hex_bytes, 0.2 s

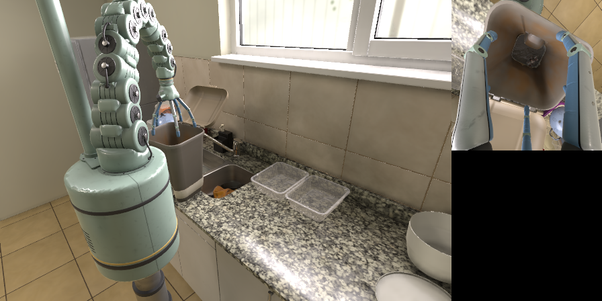R -267 436 1140, 0 100 0, -39 0 92, 182, tips 0 -101 192, 96 -31 191, 59 81 192, -59 81 192, -96 -31 192. Camera 790, -2 45 89, 100 5 0

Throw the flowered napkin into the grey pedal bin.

81E7D374D800800800000800800800800800800800800800800800800800800800
